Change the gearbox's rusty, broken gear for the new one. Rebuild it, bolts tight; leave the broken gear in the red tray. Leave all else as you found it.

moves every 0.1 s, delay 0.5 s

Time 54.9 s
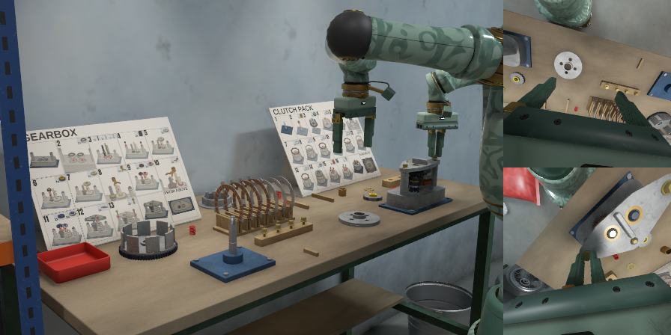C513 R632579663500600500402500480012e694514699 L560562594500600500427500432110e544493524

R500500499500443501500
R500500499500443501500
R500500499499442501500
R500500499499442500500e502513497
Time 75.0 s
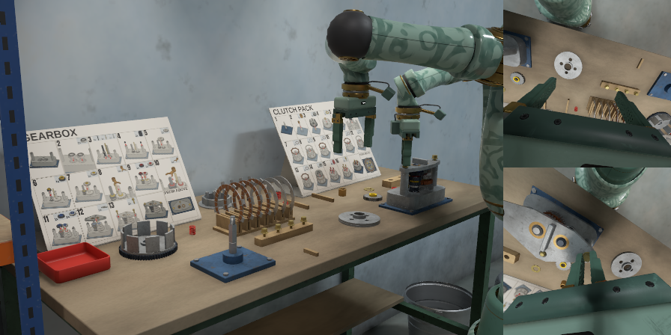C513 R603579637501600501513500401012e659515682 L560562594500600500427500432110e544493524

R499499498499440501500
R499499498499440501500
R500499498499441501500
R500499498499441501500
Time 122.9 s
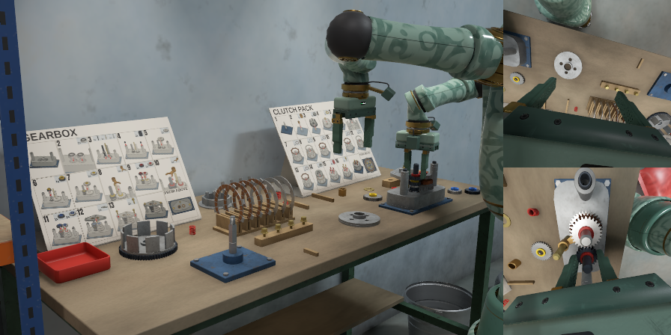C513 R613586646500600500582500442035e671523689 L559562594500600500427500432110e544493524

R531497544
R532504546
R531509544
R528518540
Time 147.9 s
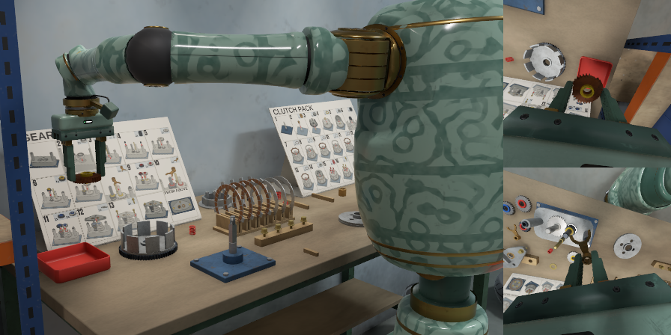C513 R601564638500600500466500406017e673506626 L413564529500600500425500434052e460503473

Re499517502 Le497513498
Re498518503 Le497514498
Re498519503 Le497514499
Re497520504 Le497515499
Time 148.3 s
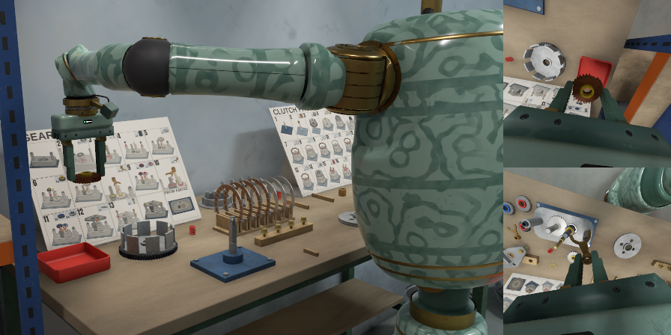C513 R601564638500600500466500406017e673512627 L413564529500600500425500434052e459507472

Re496519504 L501500500e497515499
R500500500e496517504 Le497513500
Re496514504 Le498511500
Re496512504 Le498510501
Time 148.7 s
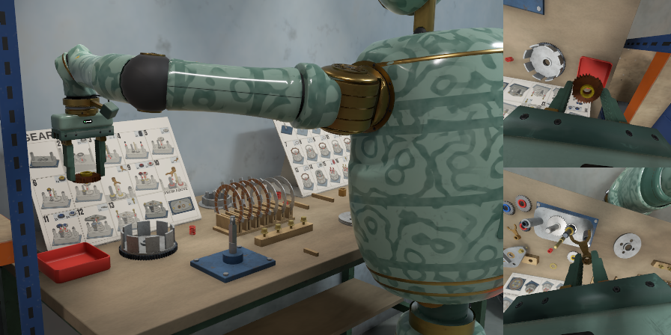C513 R601564638500600500466500406017e673519628 L413564529500600500425500434052e458513471

R500501500e497510503 L500500499e498508501
Re498508503 Le499506500
hold
hold
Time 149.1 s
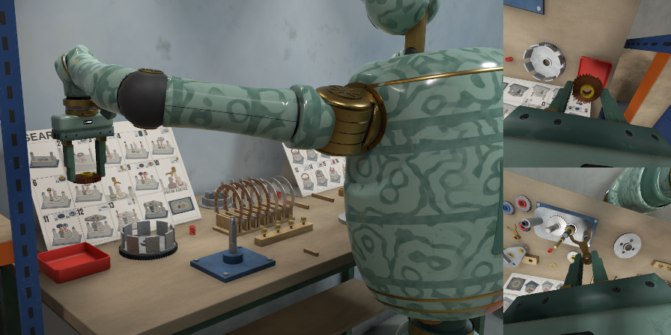C513 R601564638500600500466500406017e671527629 L413564529500600500425500434052e457519471

hold
hold
hold
hold
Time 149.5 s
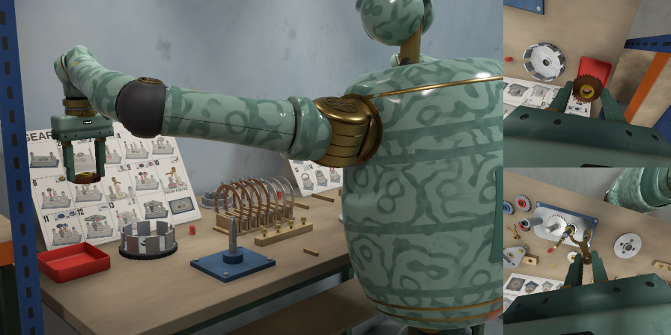C513 R601564638500600500466500406017e670530630 L413564529500600500425500434052e456521471

L497512500
L492526499
L487539499500499500500
L486546499
L488550499
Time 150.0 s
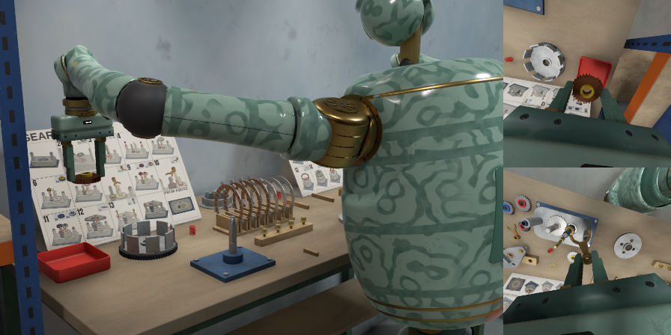C513 R601564638500600500466500406017e670530630 L413564529500600500425500434052e456521471

L490551498
L493551499
L497548500
L499538500
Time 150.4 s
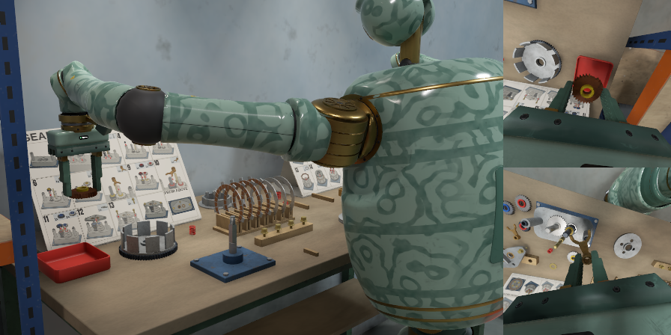C513 R601564638500600500466500406017e670530630 L409577528501600499425500433052e455527473

L500526499
L501518499
L501513500
hold
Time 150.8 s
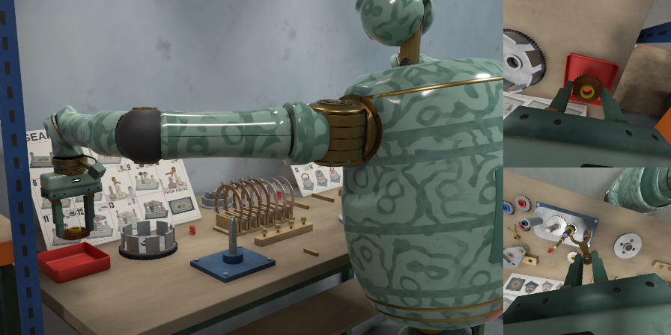C513 R601564638500600500466500406017e670530630 L405602528501600500425500433052e454536476

L500501500
hold
hold
hold
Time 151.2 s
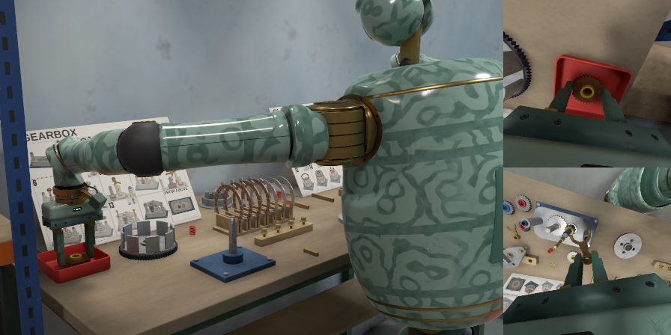C513 R601564638500600500466500406017e670530630 L405611528500600500425500433052e454539477

hold
hold
L500500500
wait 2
L500501499
L500502499500500500510
L500503499500499500508
L500499500
L500485500
L500470500
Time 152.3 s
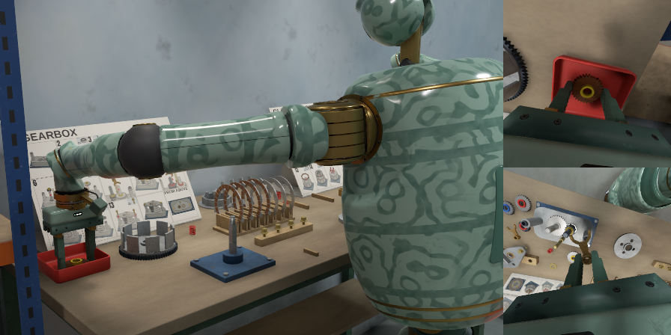C513 R601564638500600500466500406017e670530630 L405611528500600500425500433052e454540477

L501456499e500481493
L501447500e501477494
L501444499
L501444500500501499500
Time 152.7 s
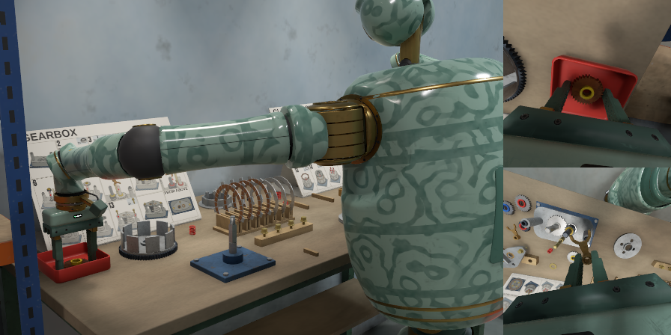C513 R601564638500600500466500406017e670530630 L405610528500600500426500433060e454539477

L502444501500502499500
L507447505500505500500
L522459515500515500500
L538473526499526500510
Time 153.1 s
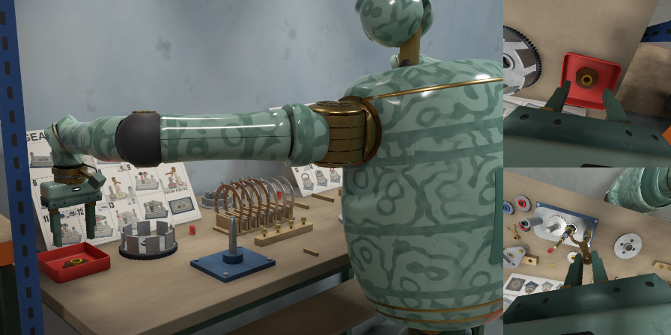C513 R601564638500600500466500406017e670530630 L405589528500600500426500433060e454531474

L548487534499534500500
L553495538499537500500
L555500539500538499500
L555500538500539499500e498496520
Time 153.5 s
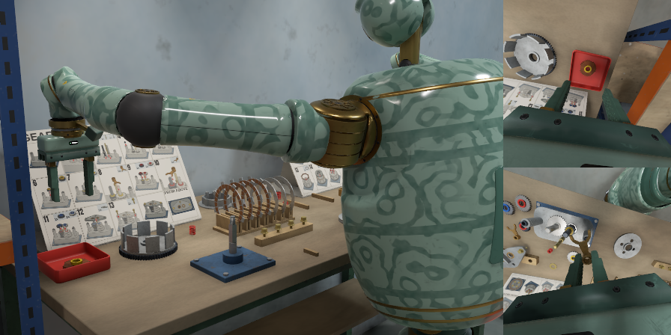C513 R601564638500600500466500406017e670530630 L407569530500600501422500437060e455523475

L555500538500539499500
L555500539500539499500
L555500539500539499500
L555500538500538500500
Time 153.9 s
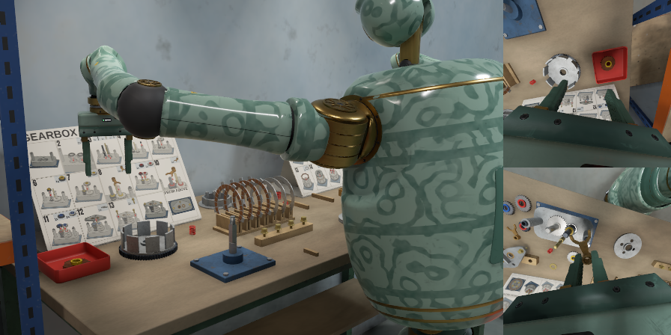C513 R601564638500600500466500406017e670530630 L427564544499600500402499482070e455522479

L555500538500538500500
L555500539500538499500
L555500539500538499500
L554500538500538500500
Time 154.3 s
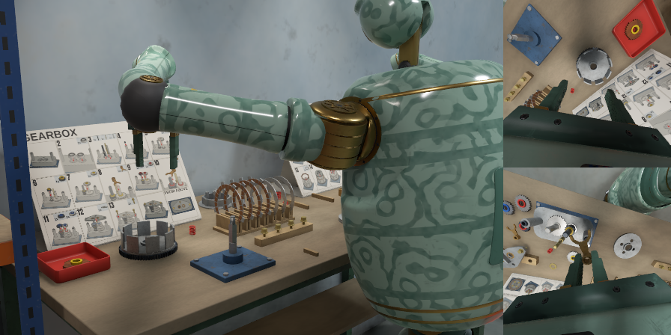C513 R601564638500600500466500406017e670531631 L453564562499600500410500544070e454521490

L554500538500538500500
L554500538500538499500
L553500537500537499500
L550500535501535500500e531512547
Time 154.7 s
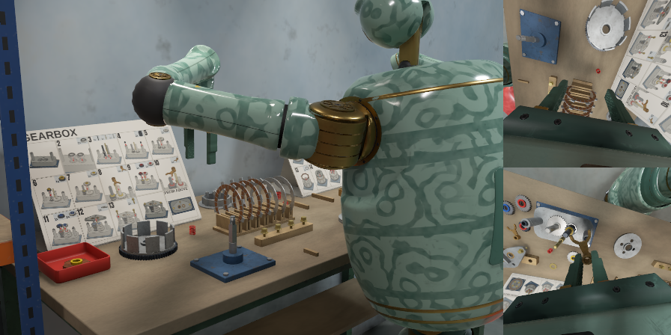C513 R601564638500600500466500406017e670531631 L473565577500600500441500581070e457521510

L540499528501528500500
L528500519501519500500
L514501510501510500500
R500499499 L505500503
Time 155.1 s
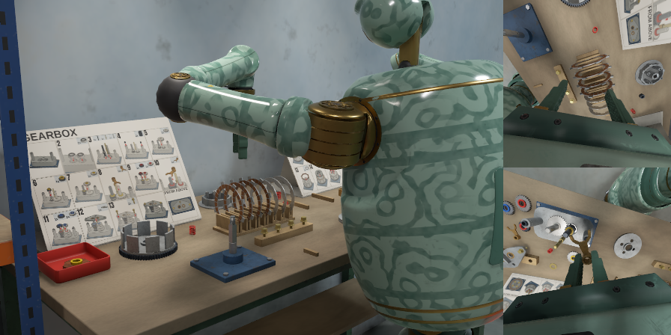C513 R601564638500600500466500406017e670531631 L498565595500600499500501600070e467523531

hold
hold
hold
R500500500 L499500500
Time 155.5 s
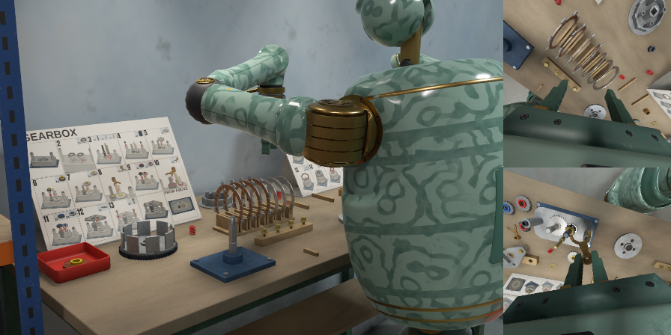C513 R601564638500600500466500406017e670530630 L511565604500600500530500595070e475526543

Re501496499 Le501501499
R500500499e502493498 L500501500e502500499
Re502490497 Le503499498
Re503488497 Le504498497
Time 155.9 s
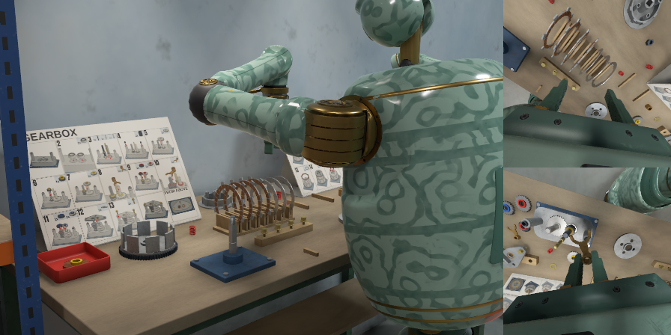C513 R601564638500600500466500406017e670530630 L511565604500600500531500595070e475526543

Re503486496 Le504497496
Re503484496 Le505497496
R501500499e503483496 Le505497496
Re503482496 Le506496496
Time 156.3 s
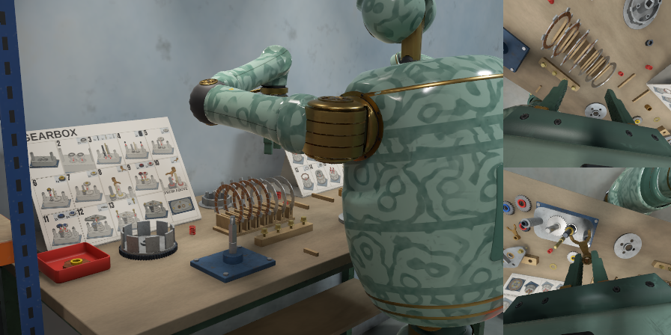C513 R601564638500600500466500406017e671528630 L511565604500600500531500595070e476526542

Re502482497 L500500499500500500500e506496495
Re502482497 Le506494495
Re501482497 Le506494495
Re501482498 L499500499500500500500e507495496
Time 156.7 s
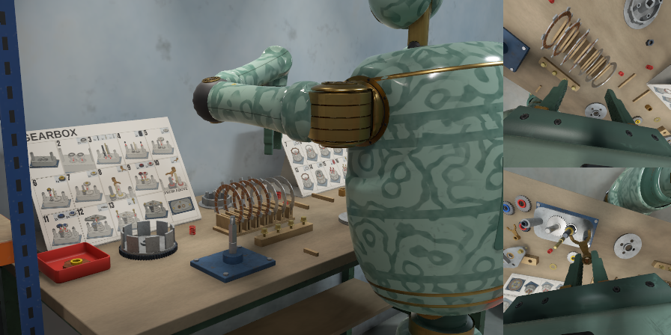C513 R601564638500600500466500406017e672521628 L511565604500600500531500595070e478524541

R500499499e501482498 L500499499e507495496
Re500484498 Le507494496
Re500487499 Le506495497
Re500490499 L500499500e504496498
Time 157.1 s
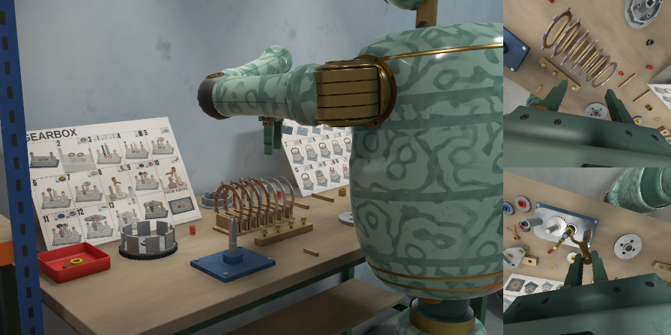C513 R601564638500600500466500406017e673513627 L511565604500600500531500595070e481522539

R500498500e501493499 Le502497498
Re501495499
hold
hold
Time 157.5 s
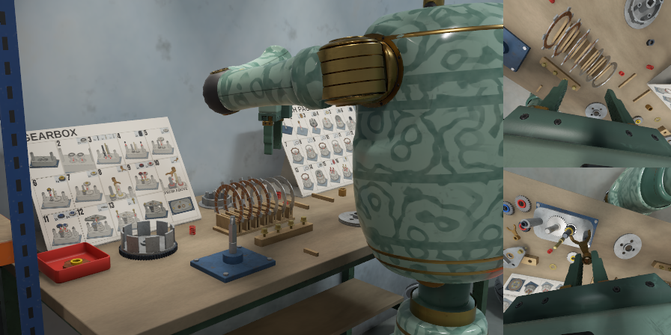C513 R601565638500600500466500406017e673507627 L511565604500600500531500595070e484520537

hold
hold
hold
hold
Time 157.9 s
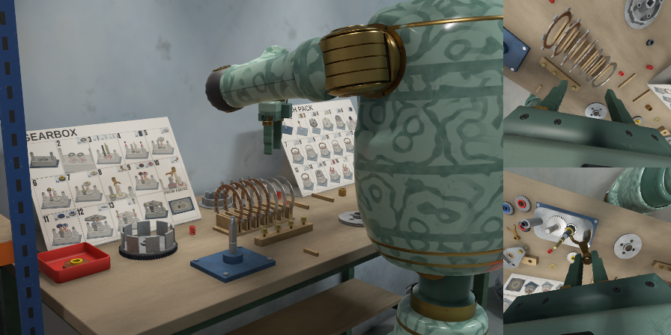C513 R601564638500600500466500406017e673504626 L511565604500600500531500595070e485519537

B500498500
B499493500
B499487500
B499481500
B498475500
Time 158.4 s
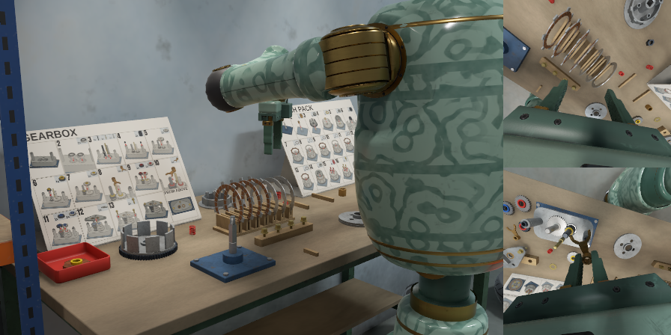C513 R601564638500600500466500406017e673504626 L511565604500600500531500595070e485519537

B497469500
B497465500
B497461501
B497457501
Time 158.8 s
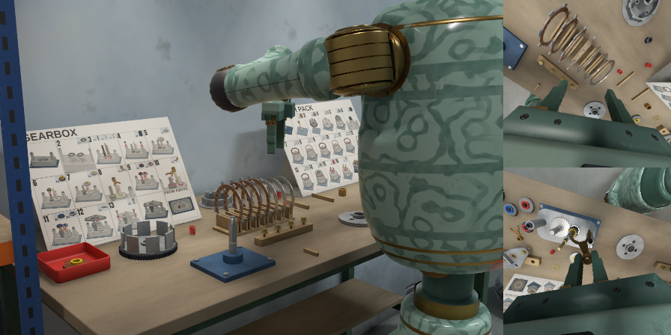C513 R606564642500600500466500406017e677504630 L516565608500600500531500595070e489519540

B497453500
B496451500
B496449500
B496448500
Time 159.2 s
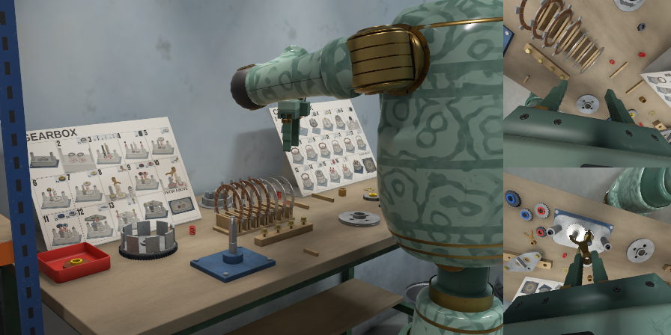C513 R618564651500600500466500406017e688504639 L528565617500600500531500595070e500519549

B496447501
B496447501
B496448500
B496450500
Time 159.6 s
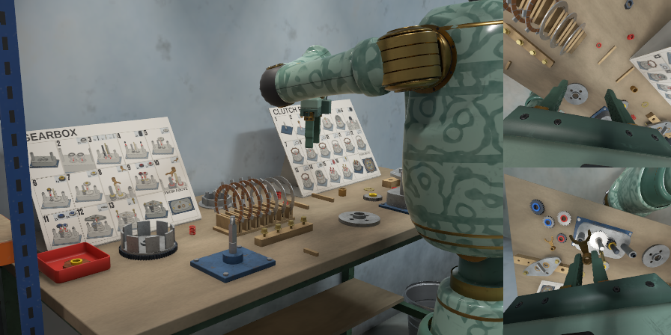C513 R635564664500600500466500406017e705504651 L545565631500600500531500595070e517519561

R500499499 B496452500
B496454500
R500499499 B497458500
B497462501
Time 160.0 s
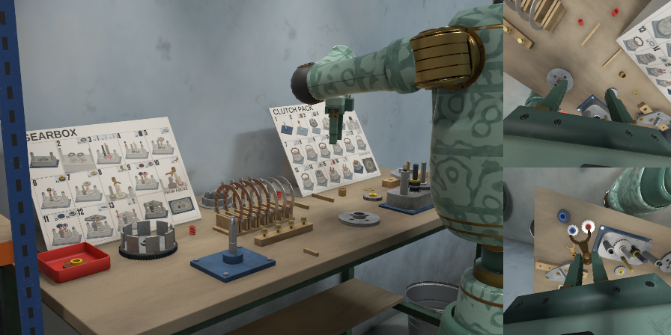C513 R651564677500600500466500406017e722504665 L560565643500600500531500595070e534519575

B497467501
B498472500
B499477500
B499483500
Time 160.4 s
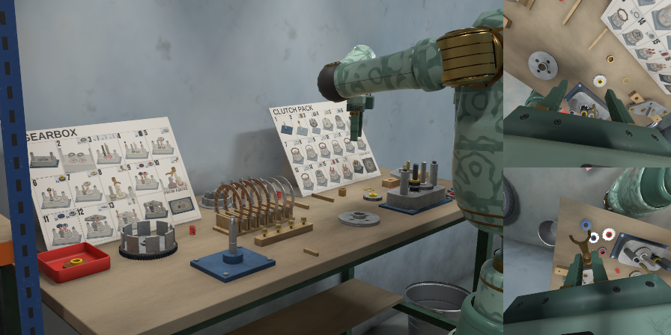C513 R666564689500600500466500406017e738504677 L576565655500600500530500595070e550519587

B499489500
L499499498 B499495500
hold
hold
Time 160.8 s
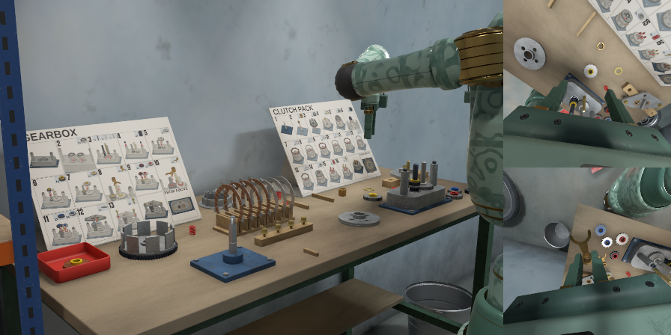C513 R676564697500600500467500406017e747504685 L586565663500600500530500595070e559519595

hold
hold
hold
hold
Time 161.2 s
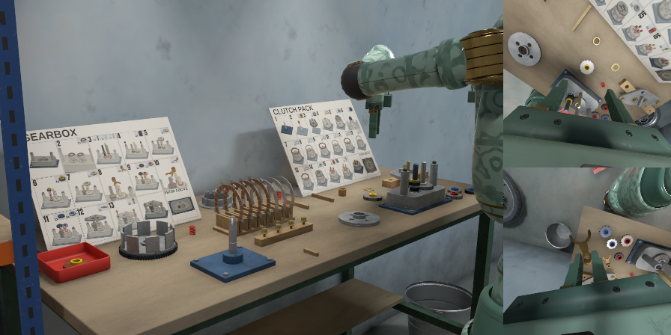C513 R678564698500600500466500406017e750504687 L588565664500600500530500595070e562519596

L501511499500501500500
L501523499
L502531499500502500500
L502534500
L502536499500502500500
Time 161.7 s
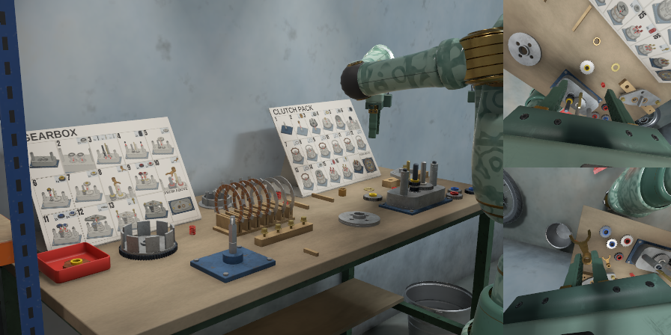C513 R678564698500600500467500406017e749504687 L588565664500600500530500595070e562519596

L502536499500502500500
L502535499501502500500
L502536499501502500500
L502536499500503500500
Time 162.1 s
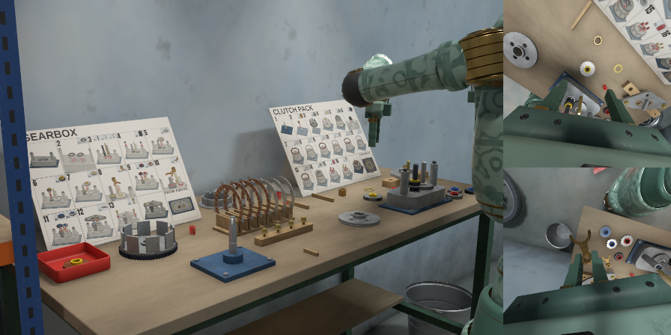C513 R678564698500600500467500406017e749504687 L588577664500600500533500595070e564527595

L502535499
L502534499501502501500
L502532499
L501525499
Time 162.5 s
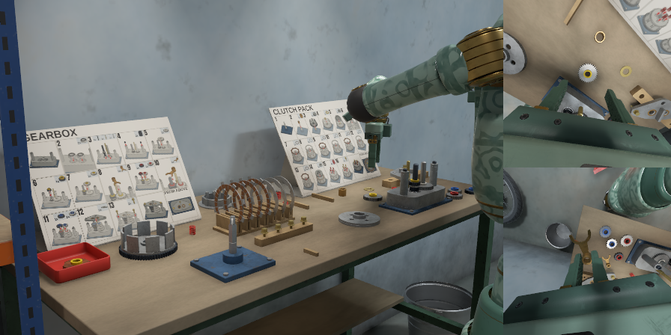C513 R678564698500600500467500406017e749504687 L589590664500600500535500594070e567536594

L500517500500500500500
L500508500
hold
hold
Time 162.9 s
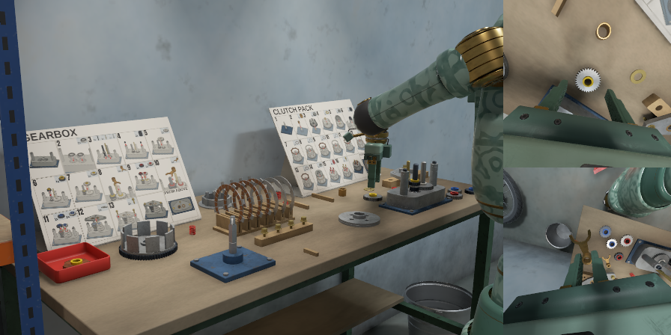C513 R678564698500600500467500406017e749504687 L590606663500600500538500592070e572543593

L500499500500500500460
L500500500500500500460
L500500500500500500460
L500500499500500500490
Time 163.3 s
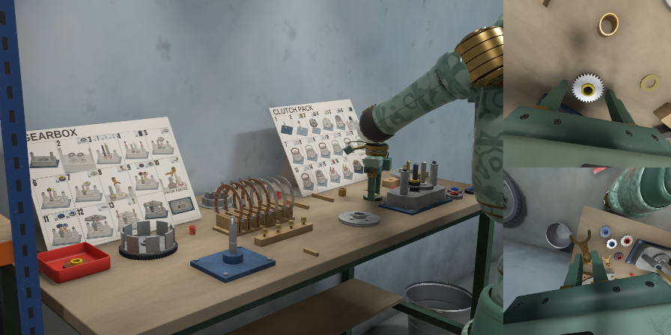C513 R678564698500600500467500406017e749504687 L590612663500600500538500592070e574545593

L500500499500500500490
L500500499500500500490
hold
hold
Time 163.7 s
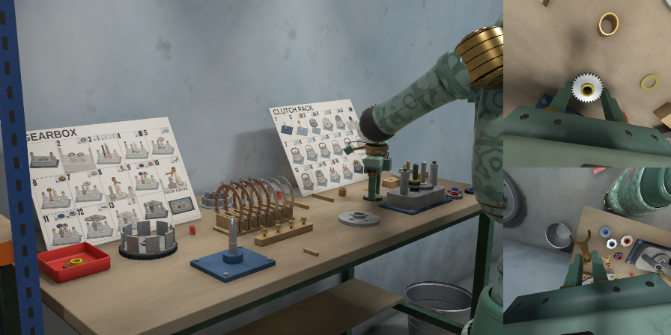C513 R678564698500600500467500406017e749504687 L590612663500600500538500592052e574545593

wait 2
L500485500
L500470500
L500455501
L501447500
L504443499500498500500
L509445497500492500500
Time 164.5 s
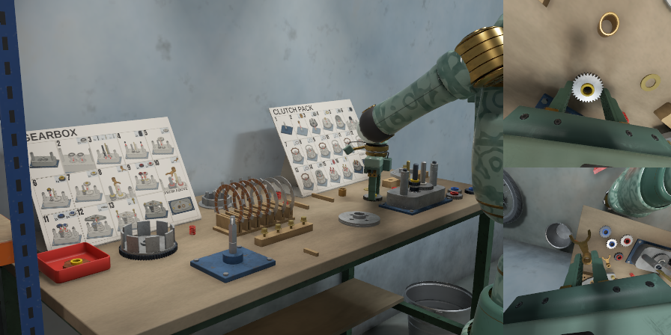C513 R678564698500600500467500406017e749504687 L590608663500600500538500592052e573544593

L524457491500477500500
L542470484500462499500
L553485480500453499500
L555495479500450500500
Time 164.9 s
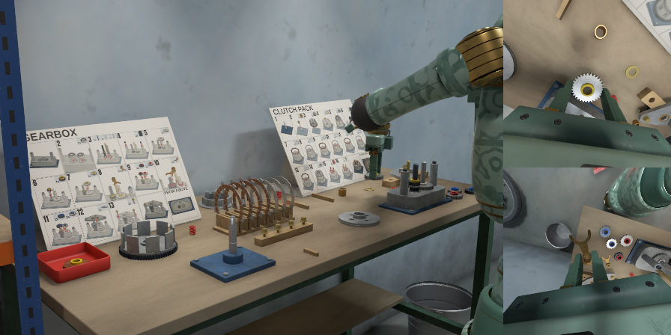C513 R678564698500600500467500406017e749504687 L590590663500600501537500593052e567535594

L545500482500459500500
L532500487500471499500
L516499493500484499500
hold
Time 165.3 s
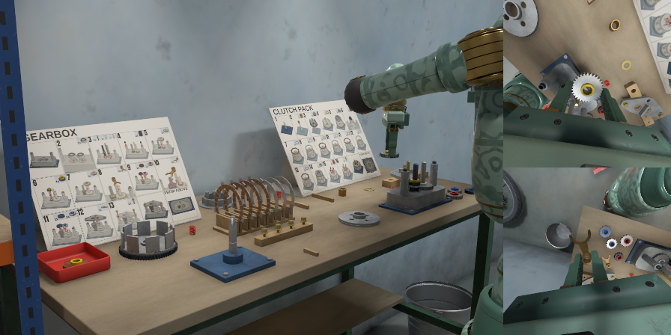C513 R678564698500600500466500406017e749504687 L608577657500600501481499598052e565525597

L501499499
hold
hold
hold
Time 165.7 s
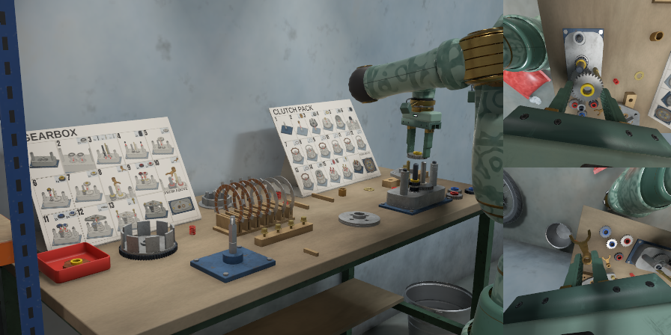C513 R678564698500600500467500406017e749504687 L619577652499600500447499585052e568521601

L507501500
L513503501
L511507501
L505510500
L500511499
L499512499
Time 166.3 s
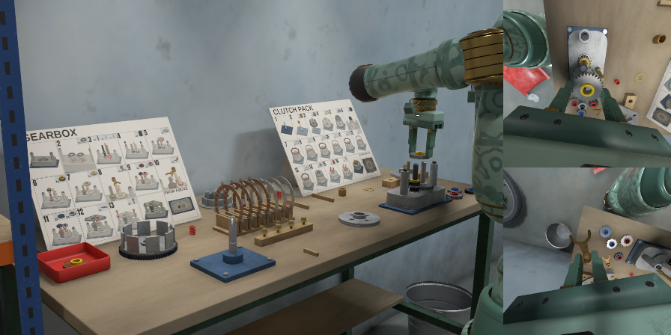C513 R678564698500600500467500406017e749504687 L620577652500600500447500585052e568521601

L500517499
L500521500
L500524500e505520495
L500523499
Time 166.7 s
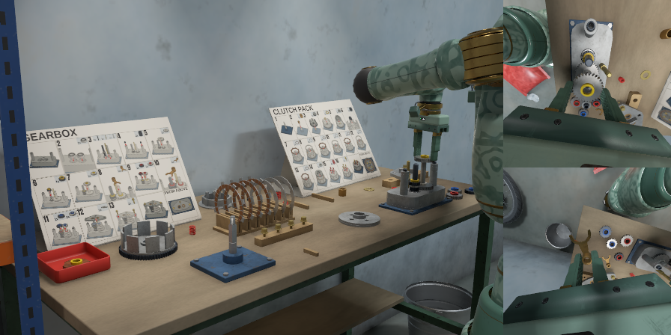C513 R678564698500600500467500406017e749504687 L624581652499600500447500585052e571524602

L500518499
L500512500
L500506500
hold
